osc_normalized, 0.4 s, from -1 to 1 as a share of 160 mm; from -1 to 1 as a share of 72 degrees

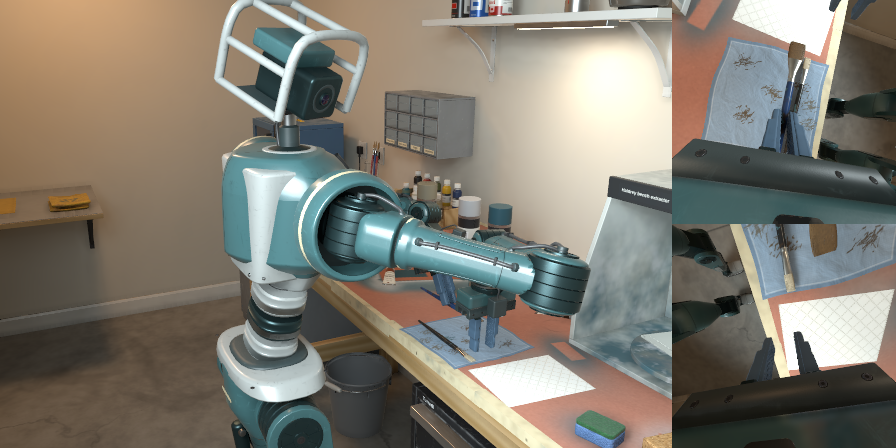R 364 -175 82, 1 5 -100, 100 -1 1, 28. L 421 24 89, 1 -52 -86, -100 -3 1, 10. Base. Camera -397 -1104 668, 41 87 -28, 90 -43 -1

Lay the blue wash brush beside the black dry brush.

[0.000, 0.000, 0.000, 0.000, 0.000, 0.000, 0.49, -0.042, -0.118, -0.027, 0.004, -0.001, -0.021, 0.87, 0.000, 0.000, 0.000]
